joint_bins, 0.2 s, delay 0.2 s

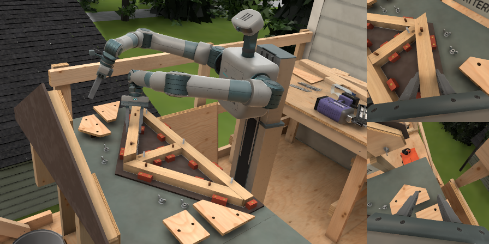R joints 97 42 -88 93 -105 81 71, 759 -270 161, 42 -2 -91, -30 -95 -12, 62. L joints 99 -7 -109 79 -90 98 153, 608 -49 51, 17 45 -88, 93 -37 0, 50. Torso joints 675. Base. Camera 1085 1395 977, -40 -77 -49, -91 41 9

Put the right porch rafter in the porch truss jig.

128 128 128 128 128 128 128 123 125 127 126 127 126 126 129 79 128 128 128 128
